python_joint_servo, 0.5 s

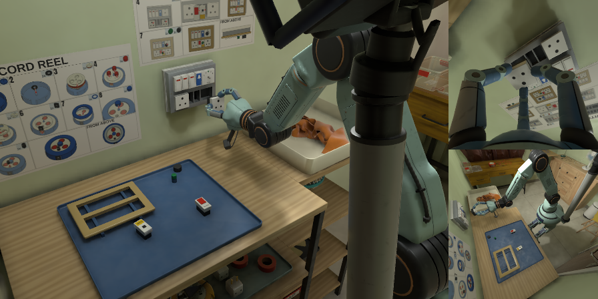R joints 9 20 117 -9 -52 -20, 649 -73 177, 99 -3 -11, 11 45 89, 41, tips 0 -30 146, 19 12 144, -27 17 146. Torso joints 149. Base. Camera -199 530 663, 68 -51 -53, -59 -81 1
arm.servo_j([0.156, 0.341, 2.039, -0.163, -0.903, -0.348])
arm.gripper.move(0.041)
arm.move_thumb(0.000, -0.030, 0.146)
arm.move_index(0.019, 0.012, 0.144)
arm.move_middle(-0.027, 0.017, 0.146)
torso.move(0.149)
base.move(0.000, 0.000, 0.000)

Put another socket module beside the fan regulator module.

arm.servo_j([0.169, 0.445, 1.928, -0.157, -1.000, -0.408])
arm.gripper.move(0.026)
arm.move_thumb(0.000, -0.008, 0.137)
arm.move_index(0.003, 0.003, 0.137)
arm.move_middle(-0.002, -0.006, 0.131)
